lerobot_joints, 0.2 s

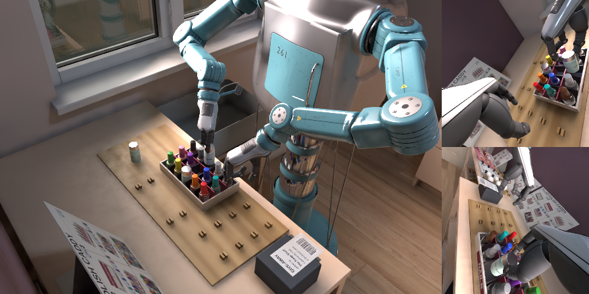R joints 37 41 -66 125 26 -65 35, 372 -76 129, 3 3 -100, 76 65 4, 15, tips 15 26 124, 15 66 126, 7 45 62. L joints 89 44 -116 124 31 -53 76, 414 115 160, 0 0 -100, -88 48 0, 29, tips 15 -16 125, 15 -77 126, 6 -43 74. Torso joints 397. Base. Camera 947 677 922, -49 -59 -64, -78 63 1
{"right_j1.pos": 37.5, "right_j2.pos": 41.1, "right_j3.pos": -66.0, "right_j4.pos": 125.3, "right_j5.pos": 25.8, "right_j6.pos": -64.7, "right_j7.pos": 35.1, "right_grip.pos": 16, "right_thumb_x.pos": 15.2, "right_thumb_y.pos": 25.8, "right_thumb_z.pos": 124.1, "right_index_x.pos": 15.3, "right_index_y.pos": 66.3, "right_index_z.pos": 125.5, "right_middle_x.pos": 6.7, "right_middle_y.pos": 45.1, "right_middle_z.pos": 62.2, "left_j1.pos": 89.5, "left_j2.pos": 43.5, "left_j3.pos": -115.9, "left_j4.pos": 123.7, "left_j5.pos": 31.1, "left_j6.pos": -52.6, "left_j7.pos": 76.5, "left_grip.pos": 30, "left_thumb_x.pos": 14.9, "left_thumb_y.pos": -16.5, "left_thumb_z.pos": 124.6, "left_index_x.pos": 14.7, "left_index_y.pos": -77.3, "left_index_z.pos": 125.9, "left_middle_x.pos": 6.4, "left_middle_y.pos": -43.0, "left_middle_z.pos": 73.7, "t1.pos": 397.2, "forward.pos": 0.0, "left.pos": 0.0, "turn_left.pos": 0.0}

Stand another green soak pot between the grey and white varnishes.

{"right_j1.pos": 35.3, "right_j2.pos": 40.8, "right_j3.pos": -66.6, "right_j4.pos": 123.0, "right_j5.pos": 23.3, "right_j6.pos": -61.5, "right_j7.pos": 34.8, "right_grip.pos": 0, "right_thumb_x.pos": 16.0, "right_thumb_y.pos": 34.6, "right_thumb_z.pos": 122.3, "right_index_x.pos": 16.4, "right_index_y.pos": 57.8, "right_index_z.pos": 123.6, "right_middle_x.pos": 6.7, "right_middle_y.pos": 45.1, "right_middle_z.pos": 62.1, "left_j1.pos": 89.5, "left_j2.pos": 43.5, "left_j3.pos": -115.9, "left_j4.pos": 123.7, "left_j5.pos": 31.1, "left_j6.pos": -52.7, "left_j7.pos": 76.5, "left_grip.pos": 30, "left_thumb_x.pos": 15.0, "left_thumb_y.pos": -15.9, "left_thumb_z.pos": 124.6, "left_index_x.pos": 14.7, "left_index_y.pos": -77.3, "left_index_z.pos": 125.8, "left_middle_x.pos": 6.4, "left_middle_y.pos": -43.2, "left_middle_z.pos": 73.0, "t1.pos": 397.2, "forward.pos": -0.1, "left.pos": 0.1, "turn_left.pos": 0.0}
